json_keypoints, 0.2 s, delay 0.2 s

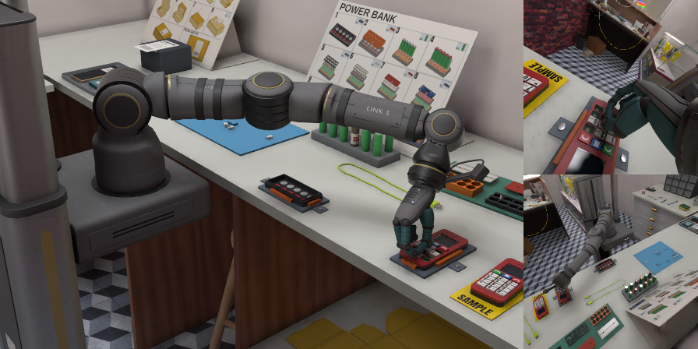R 315 -489 17, -2 -28 -96, -100 9 0, 0, tips 15 34 89, 18 42 91, 6 37 54. Base. Camera -500 -1088 640, 57 70 -44, 78 -63 0
{"arm": {"points": [318.1, -455.1, 132.0, 325.2, -489.6, 16.8, 305.3, -487.8, 16.8], "thumb": [15.5, 34.4, 89.2], "index": [17.6, 42.0, 90.7], "middle": [5.6, 36.6, 54.2]}, "base": [0.0, 0.0, 0.000]}

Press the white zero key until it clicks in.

{"arm": {"points": [318.1, -455.9, 137.7, 325.1, -489.8, 22.4, 305.2, -488.0, 22.4], "thumb": [15.4, 37.4, 88.2], "index": [17.6, 39.0, 88.8], "middle": [5.6, 37.4, 55.0]}}
